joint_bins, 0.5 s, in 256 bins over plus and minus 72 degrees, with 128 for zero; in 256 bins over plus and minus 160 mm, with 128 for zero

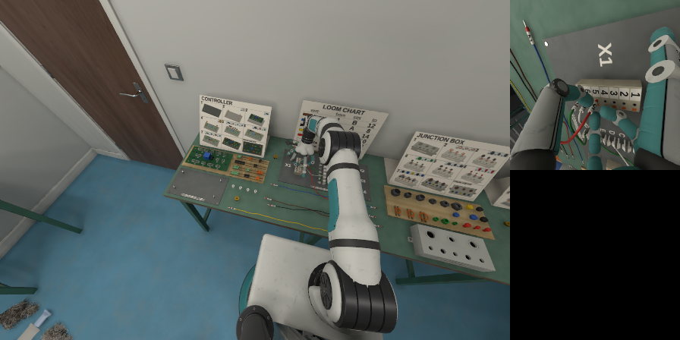R joints -9 75 52 2 74 70, 660 106 897, -36 -2 -93, 44 -89 -15, 17, tips 0 -17 133, 107 -35 134, 9 13 132, -10 14 133, -105 -34 136. Torso joints 827. Base. Camera 13 206 1760, 53 14 -84, 25 -97 0

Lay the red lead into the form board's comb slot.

128 123 132 128 130 128 29 128 128 128 129 128 127 128 128 128 128 128 128 126 127 126 128 128 128 128
